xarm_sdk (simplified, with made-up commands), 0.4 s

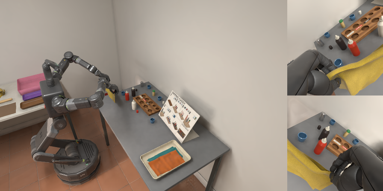R 541 -96 213, 3 13 -99, 99 13 5, 0, tips 16 45 121, 21 59 124, 4 59 124, -13 56 121, -28 57 109. L 540 106 213, 3 -14 -99, -99 14 -5, 0, tips 15 -43 123, 21 -56 126, 3 -54 124, -13 -49 122, -28 -51 109. Base. Camera 59 -1609 1281, 39 71 -58, 87 -49 -2
right.set_servo_cartesian([540.7, -96.4, 213.3, 177.2, -7.0, 97.8])
right.set_gripper_position(0)
right.move_thumb(15.9, 44.8, 121.2)
right.move_index(20.6, 59.0, 124.4)
right.move_middle(4.1, 58.5, 124.2)
right.move_ring(-12.6, 55.9, 121.4)
right.move_little(-27.8, 57.2, 108.8)
left.set_servo_cartesian([540.0, 106.4, 213.4, -177.0, -7.6, -98.5])
left.set_gripper_position(0)
left.move_thumb(15.2, -43.2, 122.5)
left.move_index(21.2, -55.9, 125.8)
left.move_middle(3.4, -54.0, 124.4)
left.move_ring(-12.6, -49.4, 121.9)
left.move_little(-28.1, -51.1, 109.3)
base.move(0.0, 0.0, 0.0)

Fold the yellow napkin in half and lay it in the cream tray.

right.set_servo_cartesian([545.6, -97.1, 210.4, 167.3, -5.6, 98.8])
right.move_thumb(16.5, 52.1, 118.3)
right.move_index(20.3, 52.9, 122.3)
right.move_middle(4.7, 56.7, 123.6)
right.move_ring(-12.7, 56.7, 121.4)
right.move_little(-27.7, 57.2, 108.9)
left.set_servo_cartesian([545.3, 107.0, 209.3, -167.6, -5.5, -99.6])
left.move_thumb(17.0, -54.8, 117.7)
left.move_index(20.3, -45.5, 121.7)
left.move_middle(3.8, -50.4, 122.7)
left.move_ring(-12.6, -49.3, 121.9)
left.move_little(-28.0, -51.0, 109.3)
base.move(-0.1, 0.2, 0.0)
